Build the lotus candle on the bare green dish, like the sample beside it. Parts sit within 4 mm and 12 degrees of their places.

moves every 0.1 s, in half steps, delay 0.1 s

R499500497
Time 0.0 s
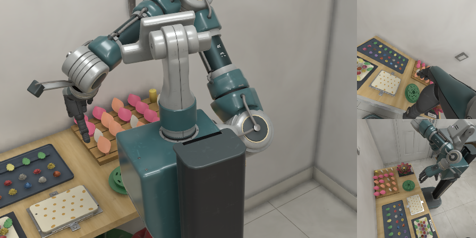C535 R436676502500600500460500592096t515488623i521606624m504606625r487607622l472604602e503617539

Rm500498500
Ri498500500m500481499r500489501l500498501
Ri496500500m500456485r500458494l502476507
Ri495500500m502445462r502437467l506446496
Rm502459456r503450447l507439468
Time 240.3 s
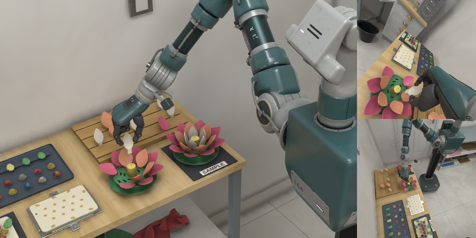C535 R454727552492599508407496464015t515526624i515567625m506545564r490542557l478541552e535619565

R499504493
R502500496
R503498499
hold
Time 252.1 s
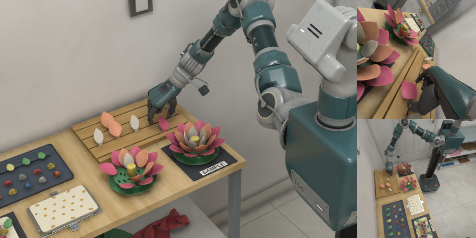C535 R476747608483596523415498448034t515513624i515580625m506543574r490540566l478539560e545637579

R501510498
R501510498
R499508497
R499504497
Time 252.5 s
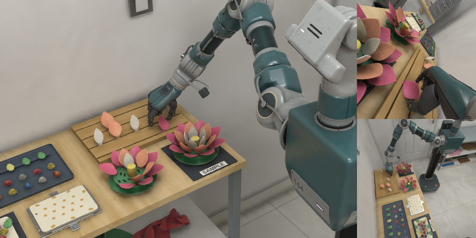C535 R476749608483596523415498448034t515513624i515580625m506543574r490540566l478539560e545639580

R497502497
R498498495
R496496494
R498494495
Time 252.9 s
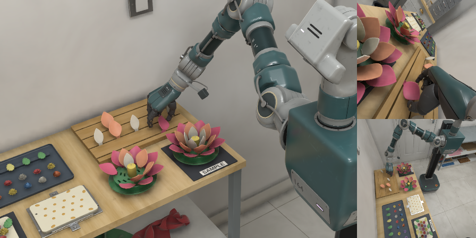C535 R475749607483596523415498448034t515513624i515580625m506543574r490540566l478539560e544639580

R498494495
R497492492
R497490492
R497490492
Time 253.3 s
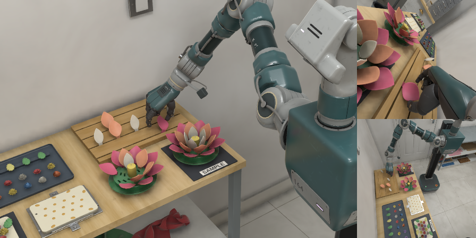C535 R474747606483596523415498448034t515513624i515580625m506543574r490540566l478539560e544638579

R495492491
R495494491
R494494493
R494494493
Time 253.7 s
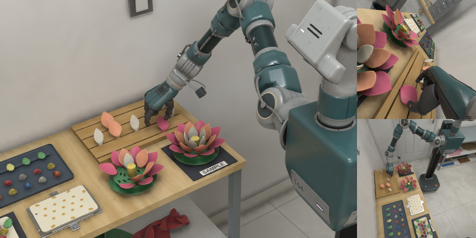C535 R473746605483596523415498448034t515513624i515580625m506543574r490540566l478539560e544637579

R497496492
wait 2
R501498498
hold
R503498499
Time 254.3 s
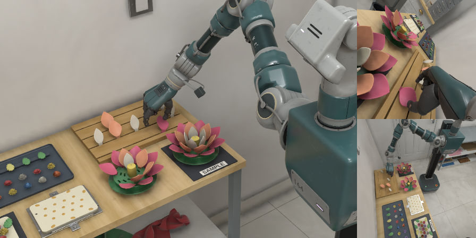C535 R473746604483596523415498448034t515513624i515580625m506543574r490540566l478539560e544637579

R506498501
R509498504
R511500505
R511500505
